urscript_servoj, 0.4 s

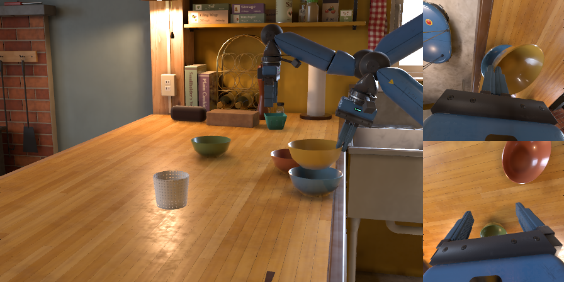R joints 0 49 65 0 -114 0, 682 -216 1144, 0 0 -100, 0 100 0, 94. L joints -13 -2 131 -4 -110 -77, 440 144 1077, 32 -1 -95, 95 4 32, 4. Torso joints 819. Camera 443 1503 1368, 25 -95 -21, -97 -25 -1
servoj([-0.0004, 0.8527, 1.1388, -0.0005, -1.9923, 0.0004]) # right
rq_move(0) # right
servoj([-0.2323, -0.0357, 2.2808, -0.0649, -1.9192, -1.3369]) # left
rq_move(244) # left
set_torso([0.819])

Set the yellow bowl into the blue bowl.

servoj([-0.0003, 0.8519, 1.1404, 0.0000, -1.9926, 0.0004]) # right
servoj([-0.3066, -0.0594, 2.2692, -0.0746, -1.8746, -1.2943]) # left
rq_move(254) # left
